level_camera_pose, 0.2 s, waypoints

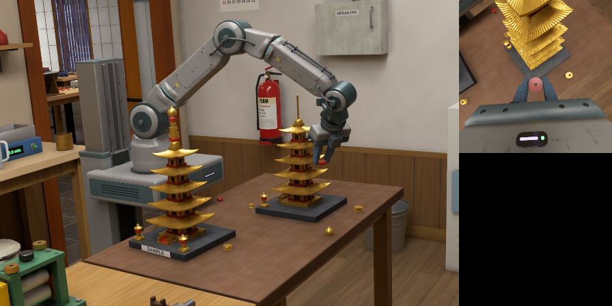R 242 438 1774, -19 87 45, 92 0 39, 28. Base. Camera 631, -1 22 98, 100 6 0
R561609694481587545592500539028 B500500500

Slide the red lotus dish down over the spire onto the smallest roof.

R559593698481587546592500539000
